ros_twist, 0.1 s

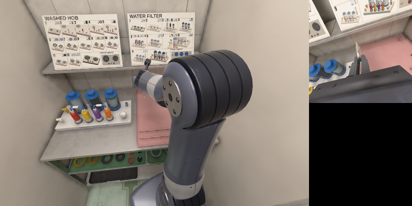R 583 -80 331, 79 -26 -56, -31 -95 0, 8. Base. Camera 14 118 738, 64 -30 -70, -43 -90 0

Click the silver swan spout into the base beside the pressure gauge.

twist: {linear: {x: 0.095, y: 0.200, z: -0.046}, angular: {x: -0.06, y: -0.16, z: 0.00}}
gripper: {position: 0.000}
cmd_vel: {linear: {x: 0.000, y: 0.000}, angular: {z: 0.00}}
